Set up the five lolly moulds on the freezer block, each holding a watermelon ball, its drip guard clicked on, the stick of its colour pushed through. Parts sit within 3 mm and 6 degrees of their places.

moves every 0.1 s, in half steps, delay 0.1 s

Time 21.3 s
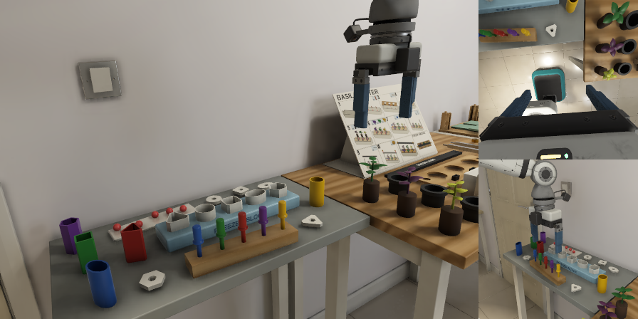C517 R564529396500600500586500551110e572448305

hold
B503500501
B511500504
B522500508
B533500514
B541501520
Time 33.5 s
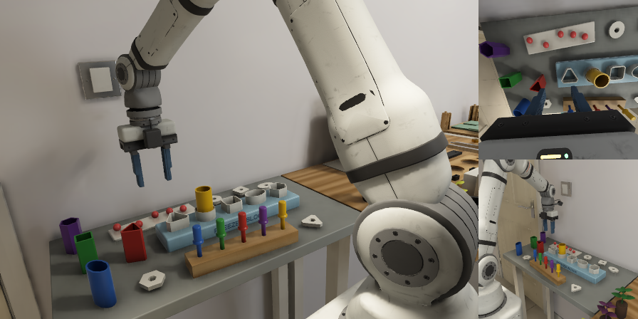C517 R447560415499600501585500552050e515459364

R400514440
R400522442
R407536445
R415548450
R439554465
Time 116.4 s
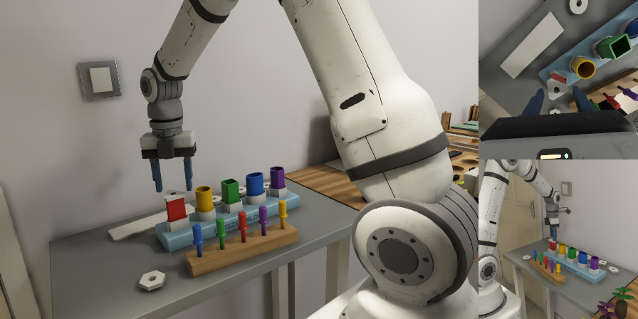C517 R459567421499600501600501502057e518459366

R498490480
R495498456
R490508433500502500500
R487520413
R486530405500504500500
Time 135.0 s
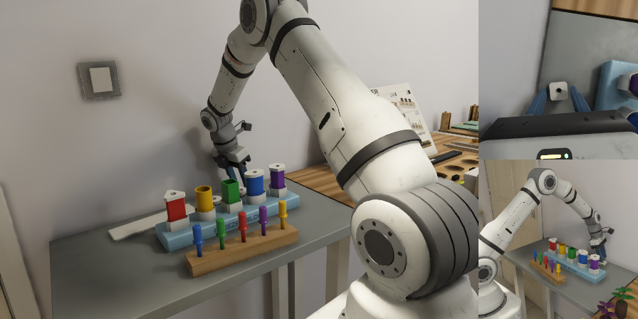C517 R495591483522595524572501430047e517482402

hold
hold
R500510500
R500522500
R500528500
R500524500
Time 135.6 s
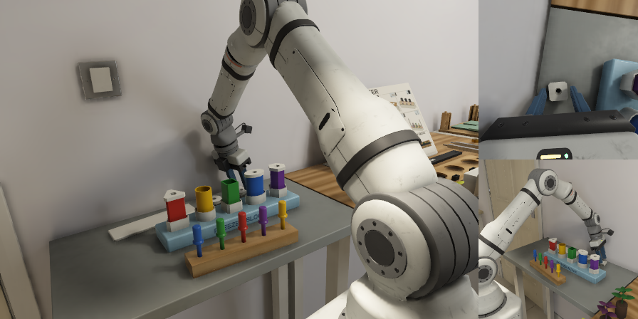C517 R495593483522595524572501430047e517483403

R500516500
R500510500
R500504500
hold
hold
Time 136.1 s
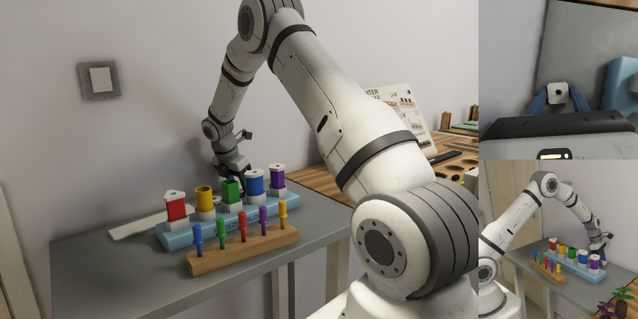C517 R495597483522595524572501430047e516485404

R500500500500500500483
hold
hold
hold
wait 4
R502478498
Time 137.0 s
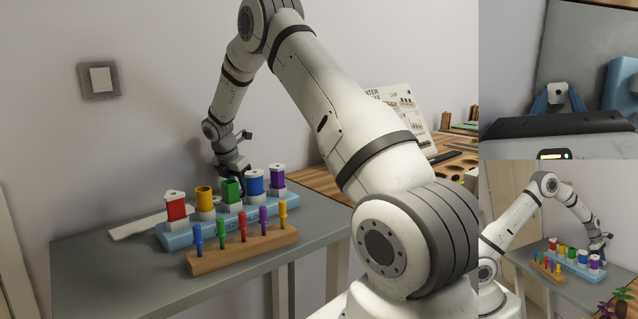C517 R495598483522595524572501430039e516485404

R501452494500504500500
R497422478500508500500
R495410458500512500500
R492410434500514500500
R490420417500516500500
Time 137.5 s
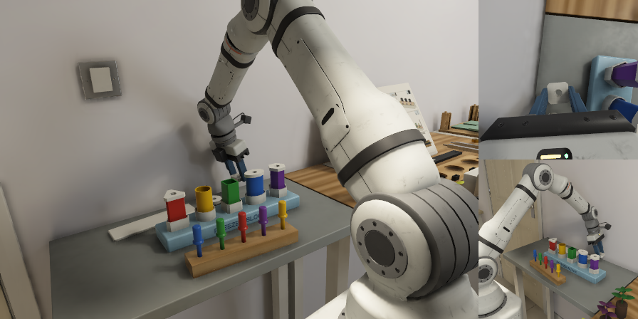C517 R495582478524594523567501426039e518477397

R488434405498516500500
R487446397498516500500
R487456393498516500500
R487464393500516498500
R489478413500512498500
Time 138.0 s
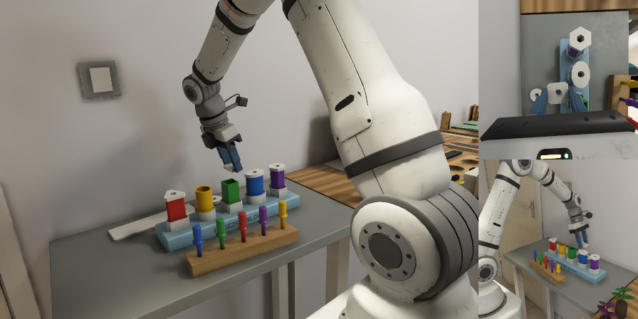C517 R492567453526595520557502418039e521463379

R492494436498508500500
R496504464498504500500
R498508482
R499508492500502500500
R500508498
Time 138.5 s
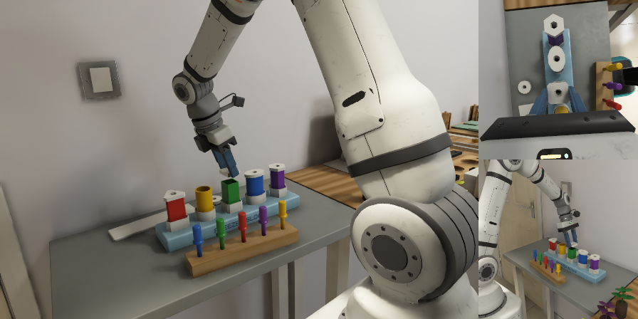C517 R491566441527594518552501415039e523459370

R500506500
R500504498
R500502498
hold
hold
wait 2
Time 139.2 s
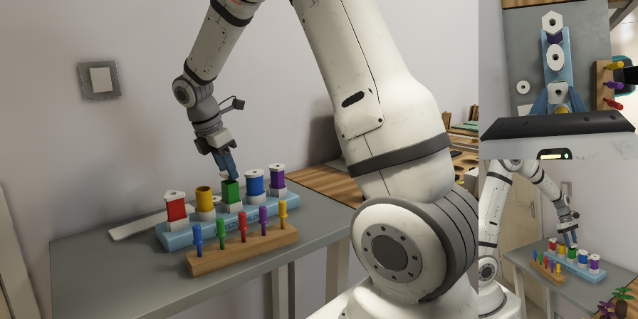C517 R490568440527595518552501414039e522459370

R500508502
R500516502
R500520500500500498500
R500518500
R500516500
R502516500
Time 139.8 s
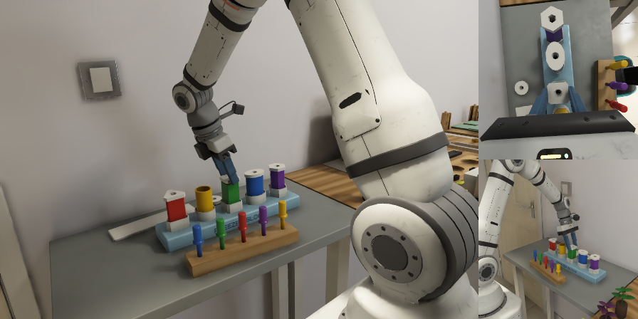C517 R490571441528594518552501414039e521460372

R502518500
R502522500
R502522502
R502524502
hold
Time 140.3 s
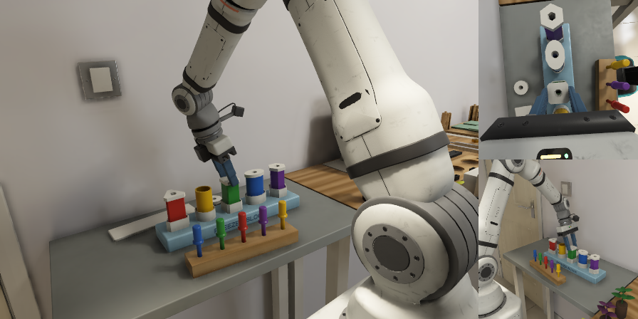C517 R490572440528594518552501414039e520460373

hold
R502514502
R504506501
hold
R502504502
hold
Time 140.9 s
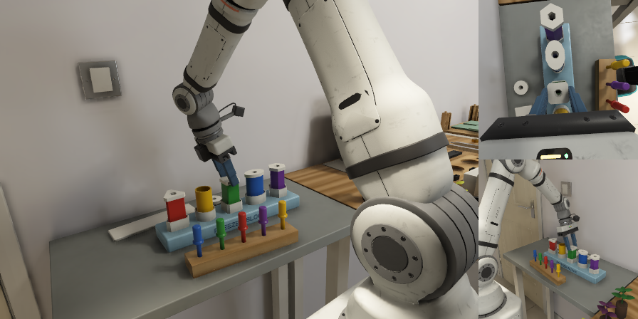C517 R490572441527595518552501414039e521460372

hold
R500500500500500500500
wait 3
R500502502500500500511
R502502502
hold
hold
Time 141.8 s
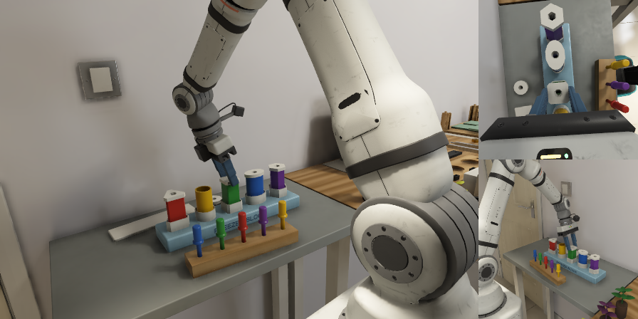C517 R490572441528595517552500414041e521460372

hold
hold
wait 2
R500478500500500500505
R500458500
R498454502500498502500
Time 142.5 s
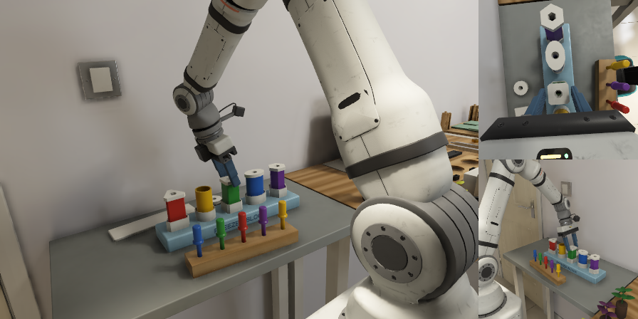C517 R490571441528594517552500414050e521460372

R497468506500496502500
R492480515498494502500
R487488526498492502500
R474500554497484504500
R461514579493476509500
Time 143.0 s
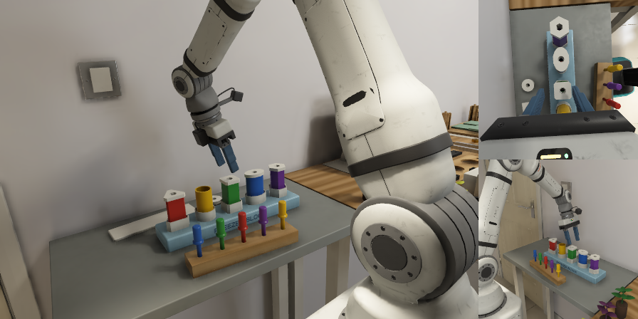C517 R489563444525595518555501417055e523459370

R453532594491470511500
R455550590491466511500
R461574573491464511500
R470590554489466509500
R482594532491470509500
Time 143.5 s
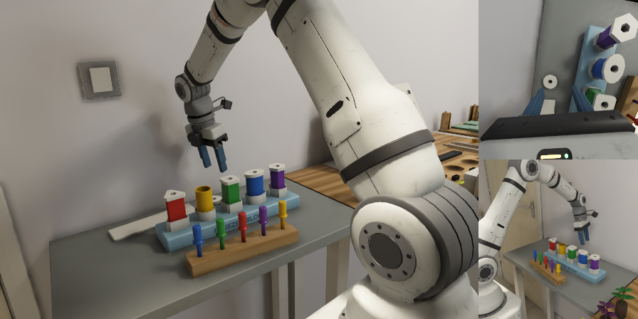C517 R478572464513598516575500433055e516470387

R490584517493476507500
R495562505497484504500
R498540502498490502500
R500520500498496502500
hold
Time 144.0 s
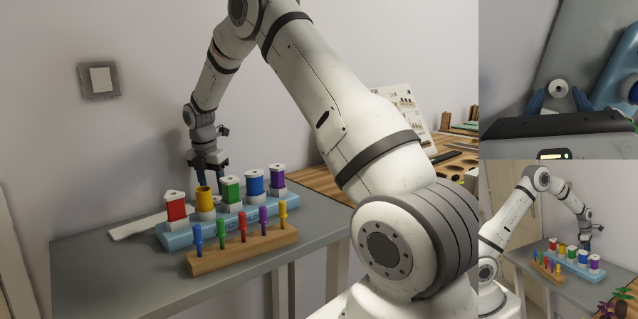C517 R475591469507599511586500448055e513480397

hold
hold
hold
R500512500
R500522498
R500528498498500500500
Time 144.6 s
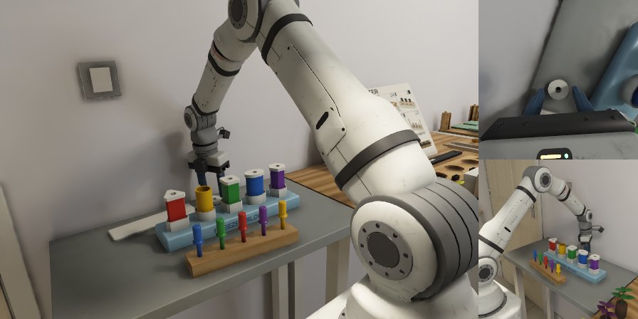C517 R476592469506599511586501449055e512480398

R500524500
R500518500
R500510500500500500481
R500504500
R500502500
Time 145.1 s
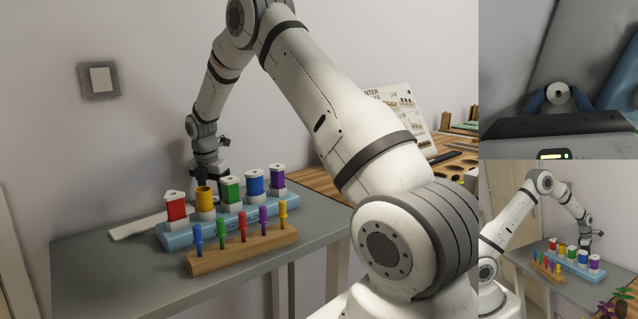C517 R475598468506599510586500449053e511483400

hold
hold
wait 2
R500480500
R500454498
R501420492502502502500
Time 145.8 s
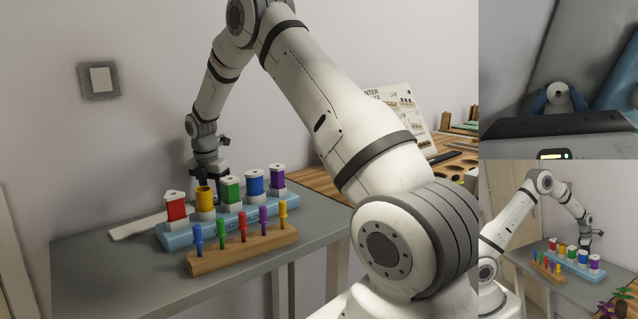C517 R475596469506599510586500449045e511483400

R500402480500504500500
R499398460500506500500
R497408442500506500500
R498424422500506500500
R497440408498506498500
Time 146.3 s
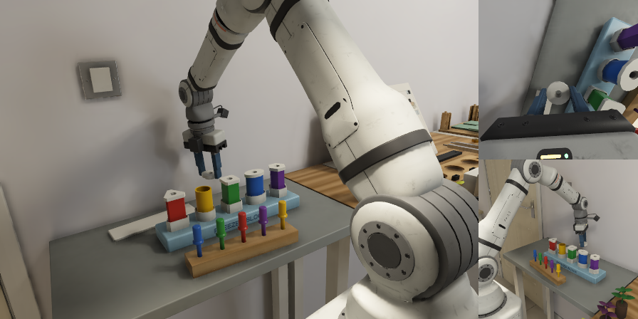C517 R475573459505599511584501445045e517470388

R496460398498506498500
R495472396498506500500
R497488408
R499498430498504500500
R499508458
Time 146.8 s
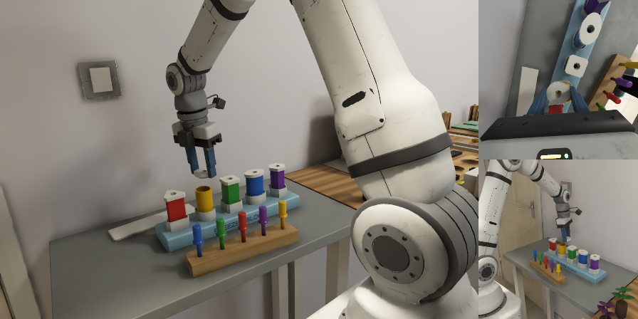C517 R475565435506599510581501442045e522459370

R500510480
R499510492
R500508496
R500508498
hold
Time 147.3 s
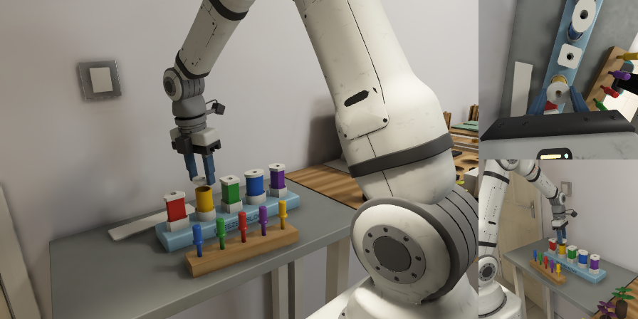C517 R474567431506599509581500441045e522458367

R500504500
hold
hold
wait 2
R500506498
R500514498502502500500
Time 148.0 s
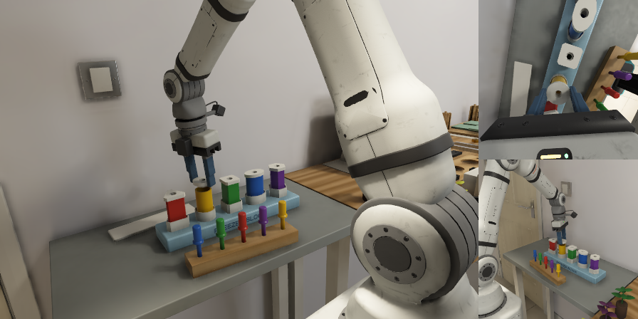C517 R474568431506599509581500441045e522458367

R500518498
R500516498
R500516500
R500516500
R500516500
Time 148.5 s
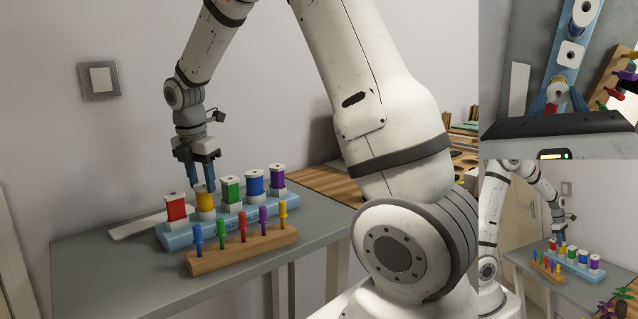C517 R474572431506599510580501440045e521459368

R500520500
R500522500
R500522500
R500524500
R500522500
R500514500
R500506500
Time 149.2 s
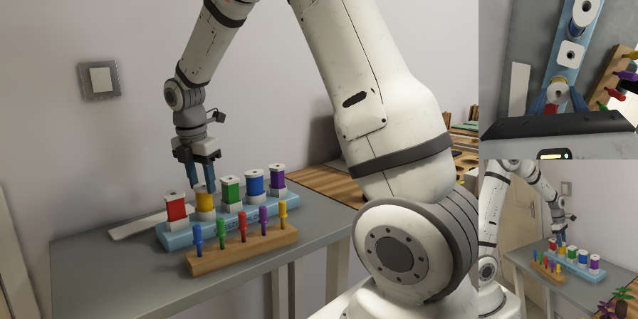C517 R474572431506599511580501440045e520459369

R500504500
hold
hold
R500502500498500500511
hold
hold
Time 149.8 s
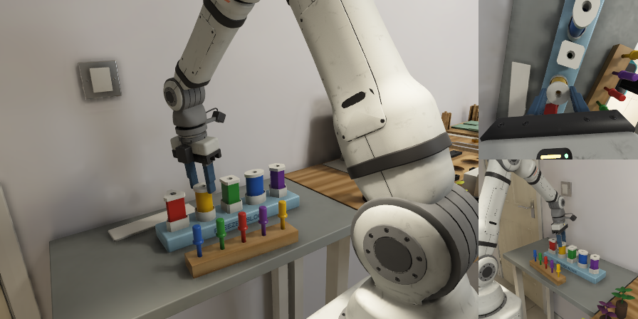C517 R474572431506599510580501440046e521459369

hold
hold
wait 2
R502476498500498500475
R502454498
R507442491500496500500
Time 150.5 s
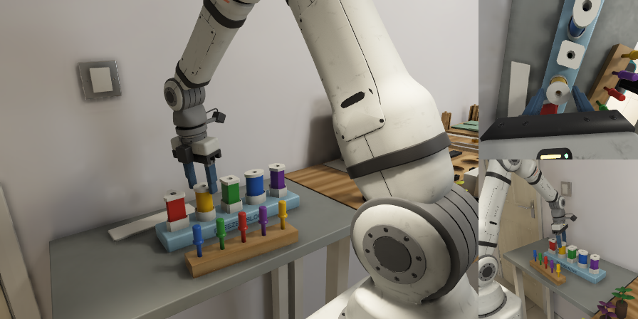C517 R474571431506599509580500440056e521459368

R516448482498492500500
R534454462496486502500
R551462439495482505500
R567476421493480505500
R572494415492478503500
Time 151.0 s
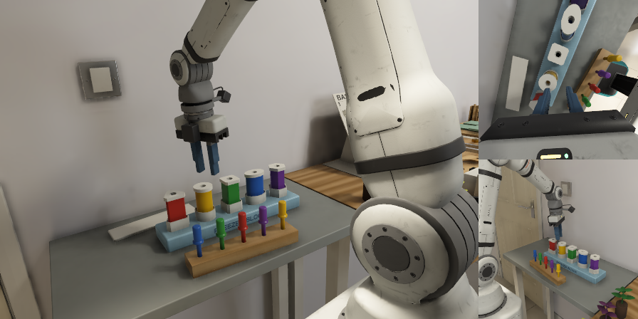C517 R480558423504600508585501448031e531453358

R569518421492478503500
R558536432492478503500
R541552453492482501500
R525558471494486501500
R512550484496492500500
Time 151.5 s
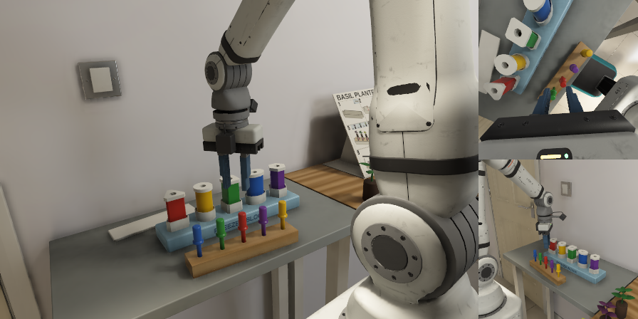C517 R496563406500600502593501465031e542449345

R505536493498496500500
R502518498
R500508500500498500500
hold
hold
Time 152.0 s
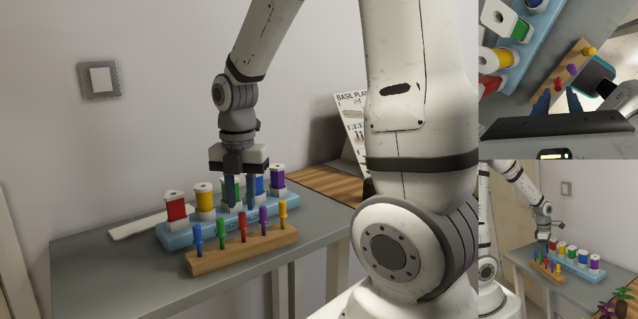C517 R498572404500600501595501469031e540450349

hold
R500510500
R500520500
R500532500
R498534500
R500534500
